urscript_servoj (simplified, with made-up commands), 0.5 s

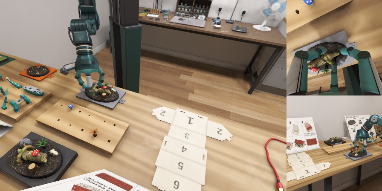R joints -67 -4 112 5 -68 173, 204 316 40, 1 0 -100, -27 -96 0, 50, tips 0 -35 153, 25 14 151, -32 18 153. Torso joints 783. Base. Camera 307 887 477, -42 -62 -66, -85 52 5
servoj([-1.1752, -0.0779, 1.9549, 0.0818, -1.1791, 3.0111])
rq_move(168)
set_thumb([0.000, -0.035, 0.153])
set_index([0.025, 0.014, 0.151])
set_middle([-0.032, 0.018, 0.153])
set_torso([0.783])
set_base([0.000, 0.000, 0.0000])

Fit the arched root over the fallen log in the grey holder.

servoj([-1.1755, -0.0798, 1.9374, 0.0822, -1.1596, 3.0100])
rq_move(194)
set_thumb([0.000, -0.033, 0.153])
set_index([0.024, 0.014, 0.151])
set_middle([-0.030, 0.017, 0.153])
set_base([0.000, 0.000, 0.0003])
